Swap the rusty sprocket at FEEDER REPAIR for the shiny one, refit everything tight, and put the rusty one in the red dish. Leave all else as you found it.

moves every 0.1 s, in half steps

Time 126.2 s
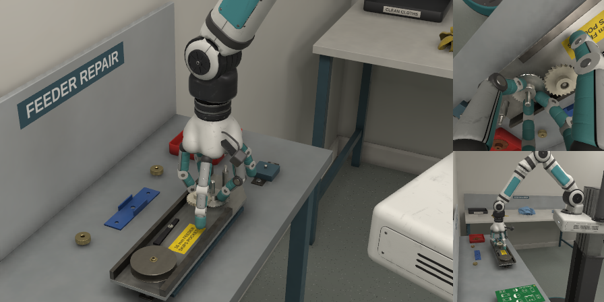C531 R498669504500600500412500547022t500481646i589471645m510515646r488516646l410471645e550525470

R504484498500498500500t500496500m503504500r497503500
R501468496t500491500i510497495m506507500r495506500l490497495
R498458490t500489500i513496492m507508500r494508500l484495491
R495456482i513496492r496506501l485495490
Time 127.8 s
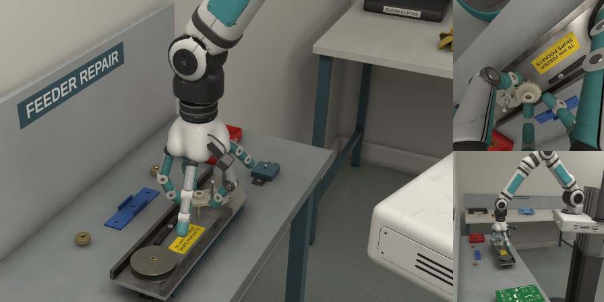C531 R493664492500600500411500546041t500472647i613463629m517524647r484522647l387464629e550522463

Rt500506500m497496500r503495500
Rt500506500m496495500r503495500
Rt500506500m496495500r504495500
Rt500501499m498498500r501499499
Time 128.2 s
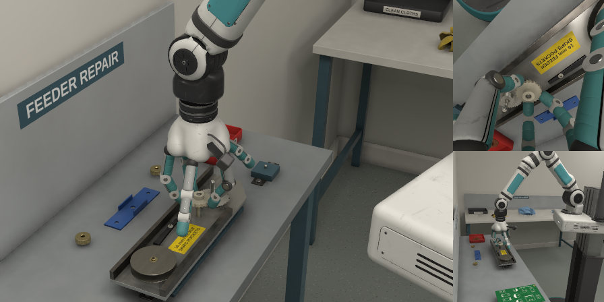C531 R493664492500600500411500546033t500475648i613463629m515520648r486519648l387464629e550521463

Rt500505497m498497498r503496497l501500501
Rt500509495i497501503m497495496r505494496l503501503
Rt500510495i494502506m496494496r505493496l505501505
R503496500i493502506l506502505
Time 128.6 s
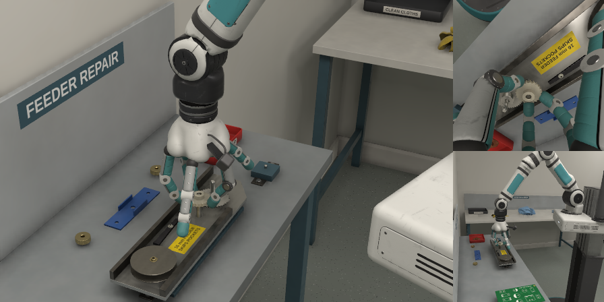C531 R493664492500600500411500546032t500476647i609465633m515520647r486519647l390464632e550522463

R503486500t500509496i493502506l506502505
R503472500i494502505l506502505
R503464500i494502505l506502504
R506462505l506502504
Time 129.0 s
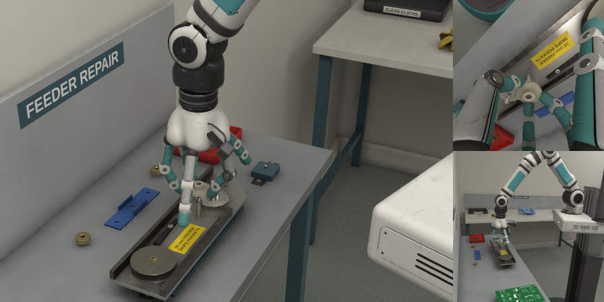C531 R493658492500600500411500546032t500476647i602467639m515520647r486519647l398467638e552519462

R515466525t500508497m495495497l506502504
R524474544r504492497l507502504
R526494551
R523514546l507502504
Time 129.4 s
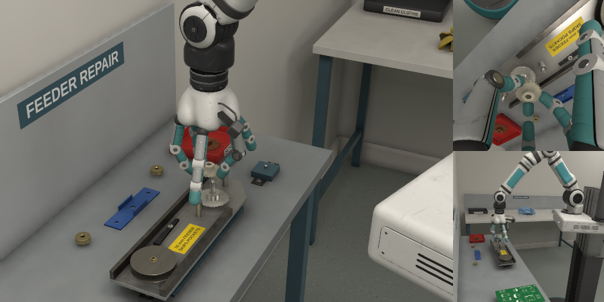C531 R497655502500600500411500546032t500476647i600467640m514520646r486519647l405469642e556517464

R517524529500498500500r505493496l506502503
R507522512
R503512503
hold
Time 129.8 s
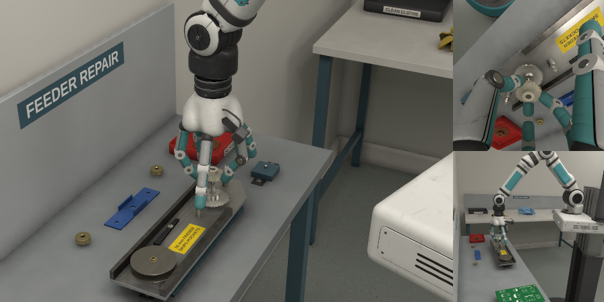C531 R498660504500600500411500545032t500476647i600467640m514520646r486519647l410471645e555520467

hold
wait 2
R503500500
R503502500
R503506500
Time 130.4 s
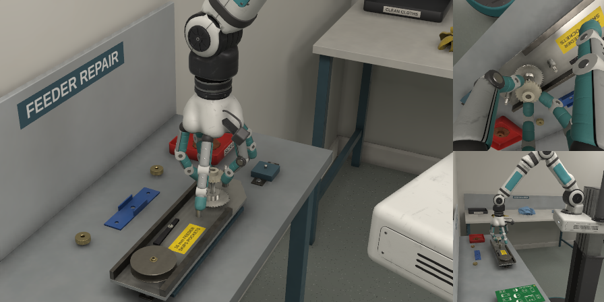C531 R498660504500600500411500545032t500476647i600467640m514520646r486519647l410471645e554520467

R503508500
R503510500t500509496m497494497r504493496
R503510500
R503510500
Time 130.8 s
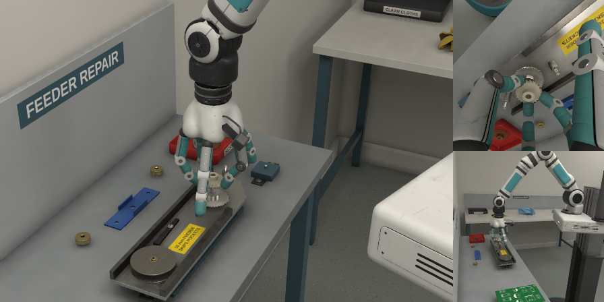C531 R498663504500600500411500546032t500476647i600467640m515519646r486519647l410471645e553521468

R503508500
R503508500
R503510500
R503510500
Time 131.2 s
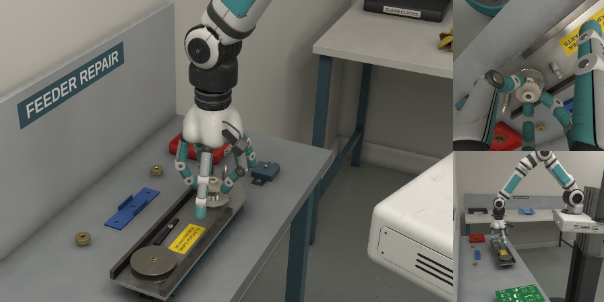C531 R498665504500600500411500546032t500476647i600467640m515519646r486519647l410471645e552523469

R503510500
R503510500
R503510500
R503508500
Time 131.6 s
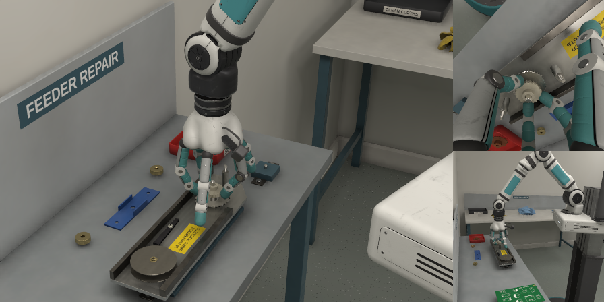C531 R498668504500600500411500546032t500476647i600467640m515519646r486519647l410471645e551524470

hold
hold
hold
R503500500500502503500t500507497m497497498r503494498
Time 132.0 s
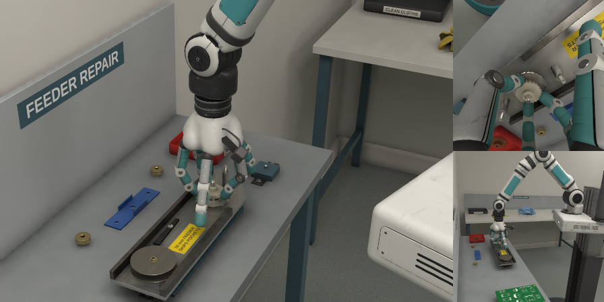C531 R498668504500600500411500546032t500476647i600467640m515519646r486519647l410471645e550524470

Rt500502499m499499499r501498499
R503498500500502500500t500499500m501500500r500501500
Rm501500500
Rt500499500m501501500r499501500
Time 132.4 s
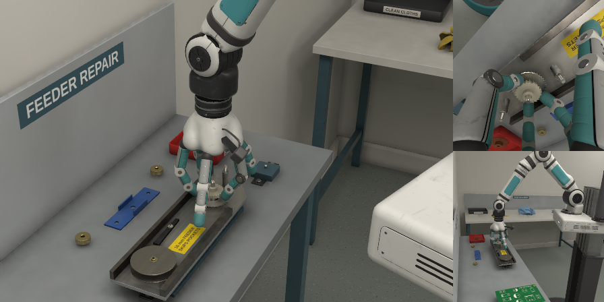C531 R498668504500600500412500547035t500474647i600467640m516520646r486520647l410471645e551524470

R503496500t500499500
R503482500t500497500m502503500r498502500
R503466500500498500500t500494500i504499497m503505500r496505500l492498496
R504452501t500494499i507498495l485495491
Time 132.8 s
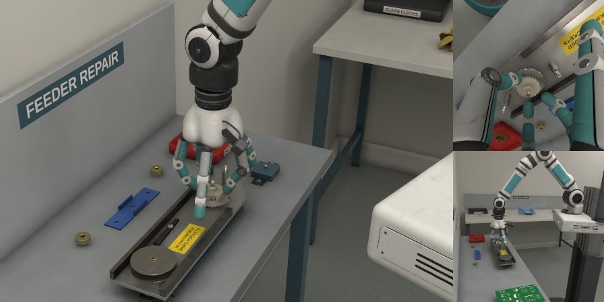C531 R498663504500600500411500546043t500470647i602467639m518524646r483523647l407470643e552522469

R500448500501498501500t500497499i510497492r497504500l484495490
R479450502506498508500i508497493l486495490
R455458504511498518500i506498494l490497492
R431476507514498524500
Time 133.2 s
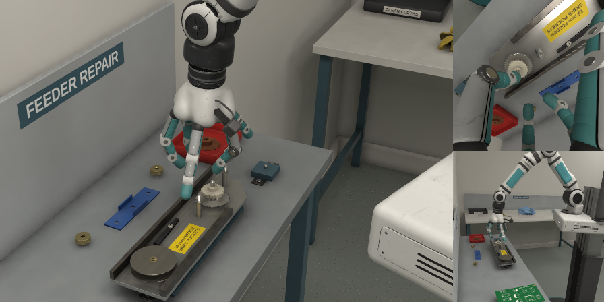C531 R491654505491599506411489545048t500468646i609465633m519526646r481526647l390464632e557517465

R415492508515498528500i504499496l496499497
R421502508517498529500i504499496l498499498
R437504506517498529500i504499496
R456504503515498528500
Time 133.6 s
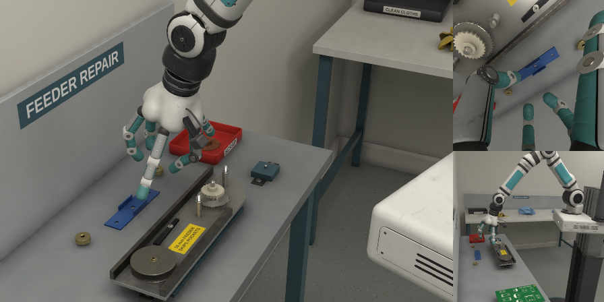C531 R474654507470594517415466541048t500468646i609465633m519526646r481526647l388463629e553519463

R475504501514498524500
R492502500508498515500
hold
R501498501
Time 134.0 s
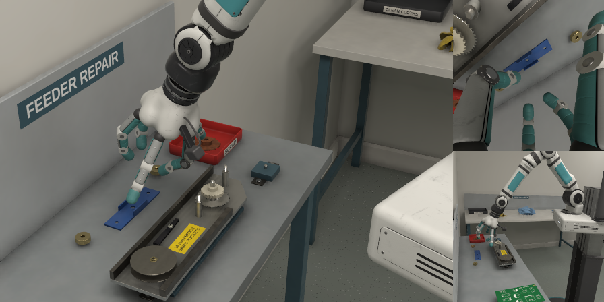C531 R471655507462590520418457538048t500468646i608465633m519526646r481526647l387463629e552519463

Ri506498494
R500500500499500499500
R492506503494500489500i504498496
R480516509486500476500i504499496
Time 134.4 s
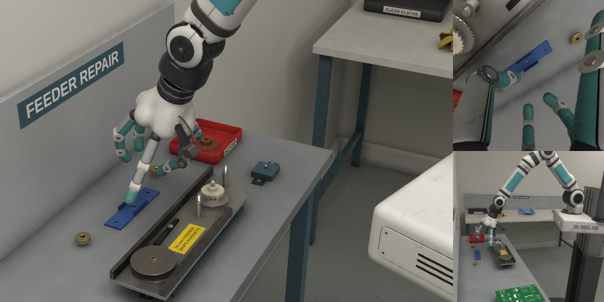C531 R470656507467593517416463539048t500468646i610464632m519526646r481526647l387463629e551521464

R468532514482500469500i504499496
R464548515482500467500
R469560512483500468500
R479564508483500471500
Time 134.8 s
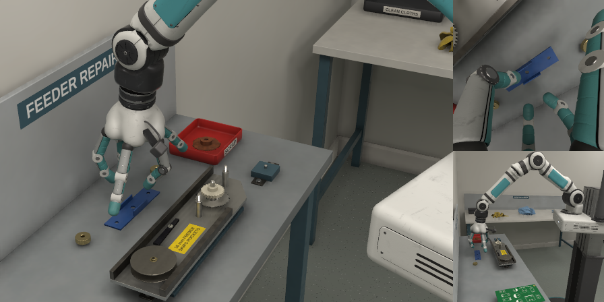C531 R463668510492600505410490543048t500468646i611464631m519526646r481526647l387463629e538536470

R492560503488500481500
R500552500494500489500
R503538500
R503524500
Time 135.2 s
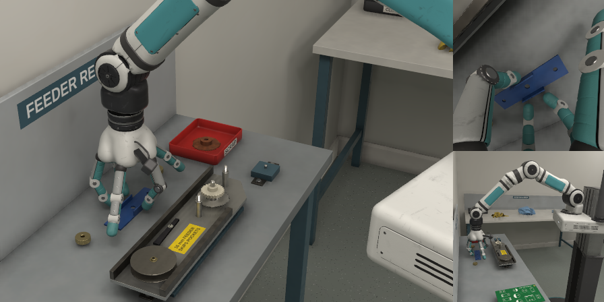C531 R462679510500600500410500543048t500468646i611464631m519526646r481526647l387463629e532549473

R503510500500500500500
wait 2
R503498500
Rt500501500i502499498m499499500r502498500
Rt500504500m497496500r503496500
Rt500504500r503496500
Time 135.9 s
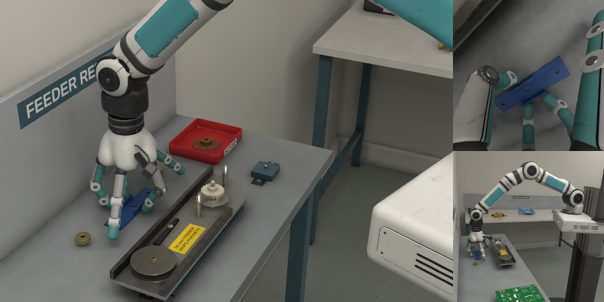C531 R462680510500600500410500543045t500469646i611464631m518525646r482524647l387463629e531550473

Rt500504500m497496500r503495500
Rt500504500m497496500r503495500
Rt500504500m497496500r503495499
Rt500499500m497496500r501499499
Rt500503498m499498498r502497498
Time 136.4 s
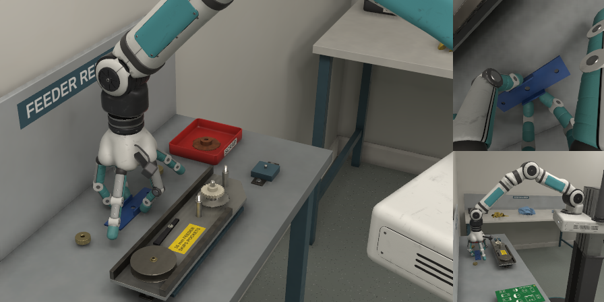C531 R462680510500600500410500543036t500472647i611464631m514520647r485520647l387463629e531550473

Rt500508496i499500501m497495497r505494497l504501504
Rt500513494i496501504m495493495r506491495l506502505
R501494501t500513495i493502506m495492496l506502505
R501482501t500512495i493502506l506502505
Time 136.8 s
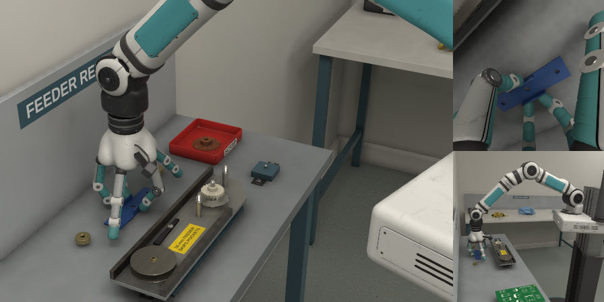C531 R462679510500600500410500543033t500474646i607465635m514520646r487519646l393465634e531550473

R503468500i493502505r504491496l506502505
R504456498i495502504l506502505
R510446498m496492496l506502504
R523430496i496502503l506502504
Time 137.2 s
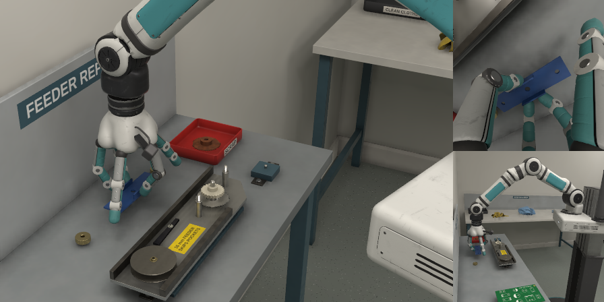C531 R463669510500600500410500543033t500474646i601467639m514519646r487519646l400467640e534545472

R541416494i498501501r503490496
R569426491m497492496l505502503
R593448486500498500500i499500500
R603472484i496501502
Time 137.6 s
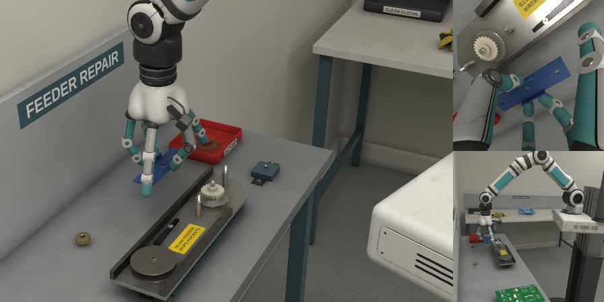C531 R479656507499600501409499542032t500474646i598468641m513519646r486519646l405469643e545528468

R600488484i495501503l503501501
R589502487499500499500i495502503l503501501
R572510488
R548516493i497501501m498491497l503501502
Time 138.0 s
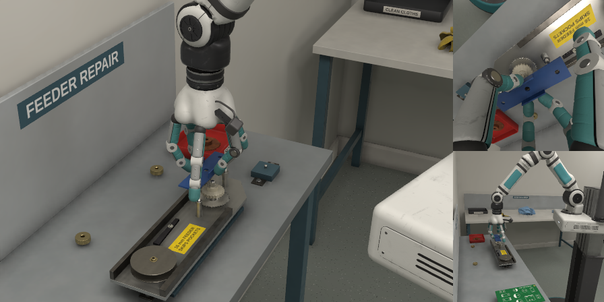C531 R496657505499600500409499542032t500474646i593470644m513519646r486519646l408470644e554520467

R525516496500498500500
R513510498t500512494i498500501r503490496
Ri497501501l501500500
R503498500
hold
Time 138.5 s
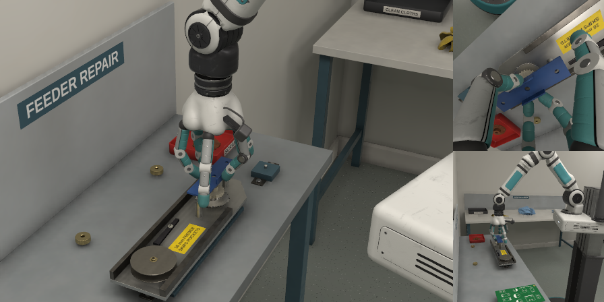C531 R498659505499600500409499541032t500474646i589471645m514519646r486519646l411471645e555519467

hold
R501500501500498500500
R500502503
R501506501500498500500
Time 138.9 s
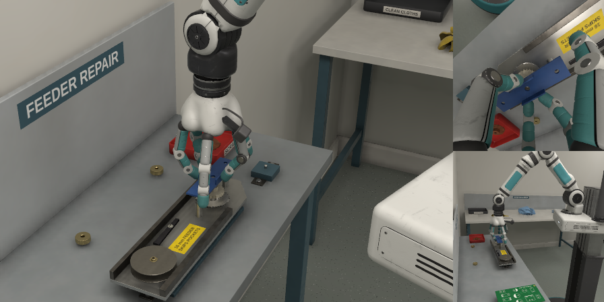C531 R498660505500600500408500540032t500474646i588471645m514519646r486519646l410471645e554520467

R503508500
R503508500
R503508500m498491496r502490496
R503510500
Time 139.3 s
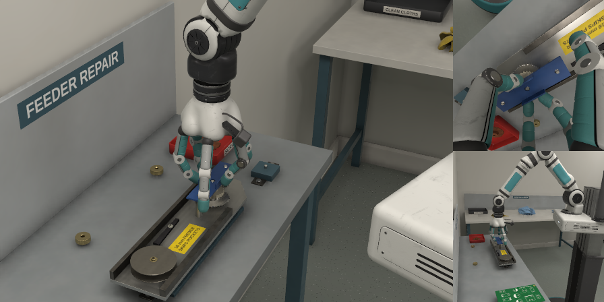C531 R498662505500600500408500540032t500474646i588471645m514519646r486519646l410471645e553521468

R503510500
R503506500
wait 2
Rt500509496m499494497r501493497
R503500500500502500500t500503499m500498499r500498499
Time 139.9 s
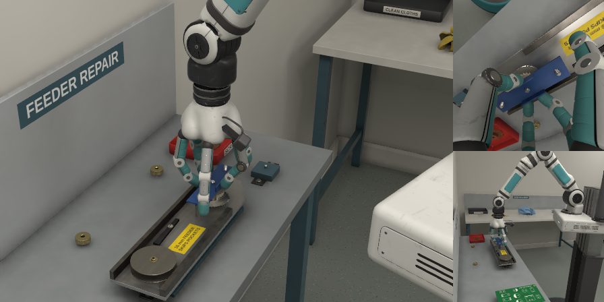C531 R498663505500600500408500540033t500474646i588471645m514519646r486519646l410471645e553522469

Rt500499500m500501500r500501500
hold
Rt500499500m501501500r499500500
R503496500t500499500r499501500
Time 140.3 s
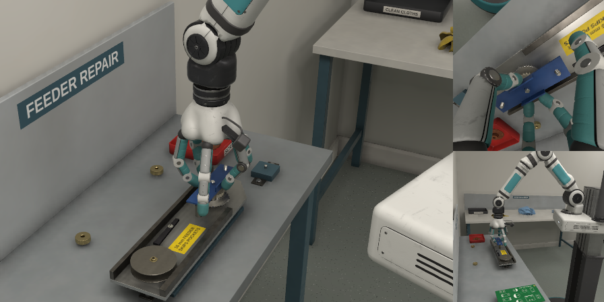C531 R498663505500600500409500540036t500472647i588471645m514520646r486520646l410471645e552522469

R503486500t500497500i502499499m503503500r497503500l498500499
R503472500500498500500t500495500i510497495m504505500r495506500l490497495
R499460499i516495491r496505500l487496492
R494456497t500499500i516495490l487496492
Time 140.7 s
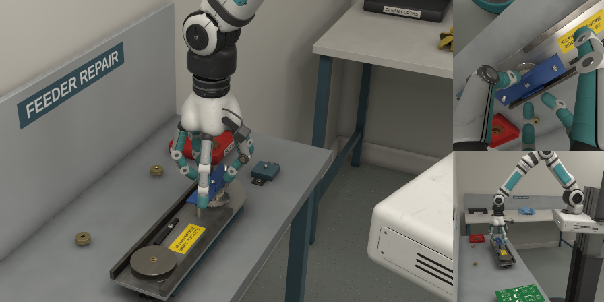C531 R497658505500600500408500540046t500467647i597469641m517524646r482525646l403469641e555520467

R483462492i514495490m501501501l488496491
R473474488i510497492l490497492
R471486490l492497493
R481496491
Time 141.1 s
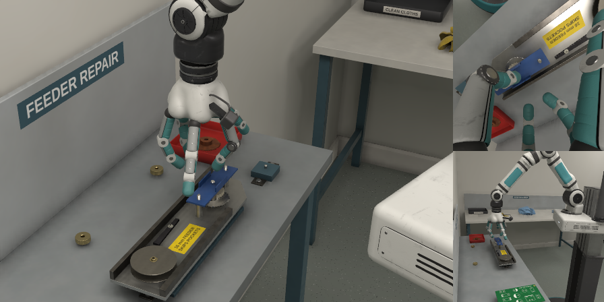C531 R492653503500600500408500540048t500468647i611464631m518526647r481526646l390465632e555519465

R493498496i503499497
R500498500
hold
hold
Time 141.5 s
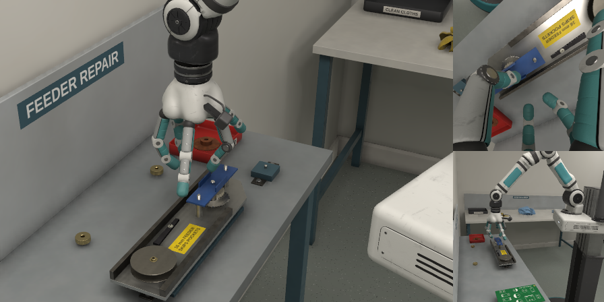C531 R491653502500600500408500540048t500468647i611464631m518526647r481526646l388463629e554519464

Rm501501500
Rt500492503i499500501m505507502r495507503l503501503
Rt500474506i490503508m516522505r484522506l511504510
Rt500454503i480506513m527537503r473537503l521507515
Rt500454497i477507513m529539497r472539497l523508514
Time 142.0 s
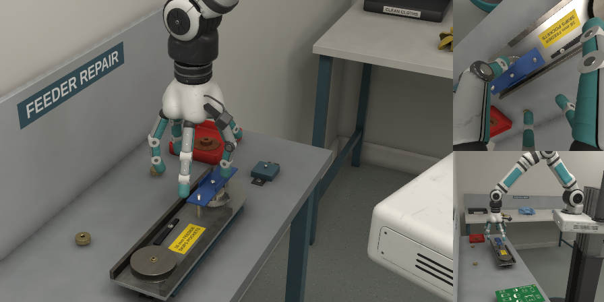C531 R491653502500600500408500540114t500434652i598468640m538552652r462552652l401468641e554519464

Rt500469495i483505509m520528495r480528494l518506509
Rt500483495
Rt500492498
hold
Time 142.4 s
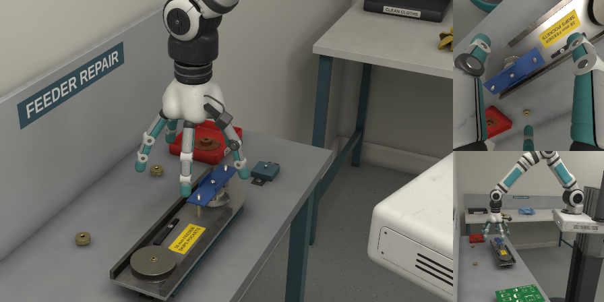C531 R491653502500600500408500540158t500409647i586472647m552572647r448572647l414472646e554519464

Rt500500499m501501499
R501496499501498501500t500504500i498501500m500499499r501499500l502501500
R491494492503486506500t500507500i495502500m497496499r503496500l506502500
R478490482507472512500t500509500i492503500m495493500r505493500l508503500
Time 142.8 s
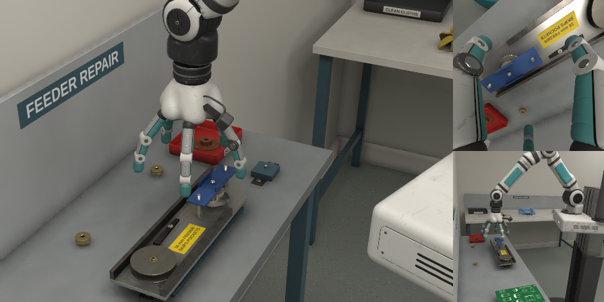C531 R489652501497600502406497533156t500414647i582473647m550569647r450570647l419474647e554518464

R461484472510466515500t500510500i491503500m494492500r506492500l510503500
R444480461512464517500t500510500i490503500m494492500r506491500l510503500
R431484454512460517500t500507500i490503500m494492500r506491500l510503500
R425486452513458518500t500505500i490503500m494491500r506491500l510503500
